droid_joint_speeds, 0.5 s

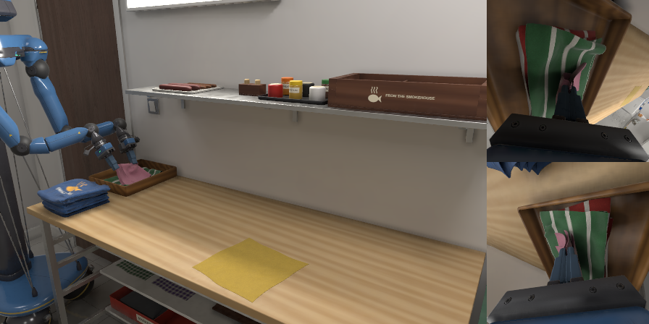R joints -44 20 82 -25 -80 -29, 546 102 98, 54 -6 -84, -79 29 -54, 3. L joints 9 10 96 23 -81 -121, 589 213 94, 46 -31 -83, 78 -30 55, 3. Torso joints 736. Base. Camera 1650 -1606 724, -23 92 -30, 97 24 -2

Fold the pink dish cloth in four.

[0.14, 0.09, 0.33, 0.18, -0.30, -0.30, 0.94, -0.09, 0.21, 0.19, -0.09, -0.39, 0.26, 1.00, 0.000, 0.000, 0.000, 0.000]
